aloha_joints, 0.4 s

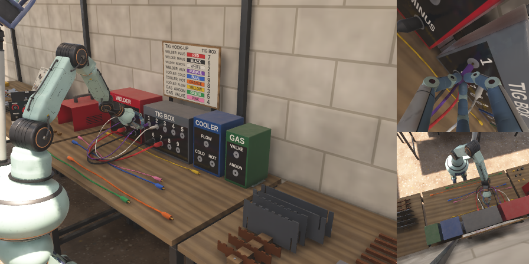R joints -23 30 108 60 -27 15, 617 169 156, 78 -7 -62, 26 -86 43, 7, tips 0 -11 145, 9 5 145, -11 7 146. Torso joints 276. Base. Camera -529 -1393 782, 68 66 -33, 70 -71 1
[-0.399, 0.528, 1.885, 1.052, -0.478, 0.266, 0.05, 0.000, -0.011, 0.145, 0.009, 0.005, 0.145, -0.011, 0.007, 0.146, 0.276, 0.000, 0.000, 0.000]

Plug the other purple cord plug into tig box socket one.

[-0.396, 0.525, 1.821, 1.337, -0.419, -0.018, 0.00, -0.001, -0.007, 0.143, 0.007, 0.003, 0.144, -0.006, 0.002, 0.143, 0.276, 0.000, 0.000, 0.000]
